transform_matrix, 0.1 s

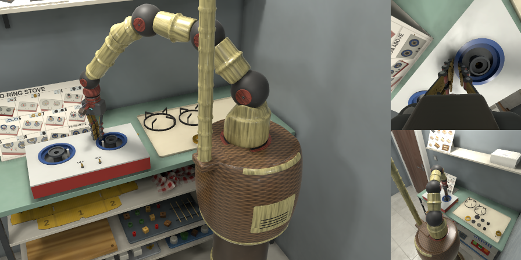R 559 446 99, 0 0 -100, -68 -73 1, 13. Base. Camera -942 639 1079, 76 -34 -55, -40 -92 1
matrix: 0.729 -0.684 -0.004 0.559 -0.684 -0.729 -0.004 0.446 0.000 0.006 -1.000 0.099; gripper: 0.013
base: 0.000 0.000 0.000

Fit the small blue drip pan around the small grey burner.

matrix: 0.729 -0.684 -0.006 0.559 -0.684 -0.729 -0.005 0.445 -0.001 0.008 -1.000 0.108; gripper: 0.023
